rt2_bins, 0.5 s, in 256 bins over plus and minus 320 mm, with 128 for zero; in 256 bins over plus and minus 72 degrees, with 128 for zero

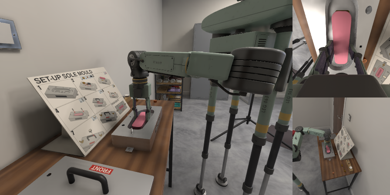R 621 -95 857, 0 0 -100, 77 -64 0, 43. Base. Camera 826 409 1109, -40 -87 -29, -90 43 -4

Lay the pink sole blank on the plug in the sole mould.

0 128 128 128 128 128 128 131 128 128 128
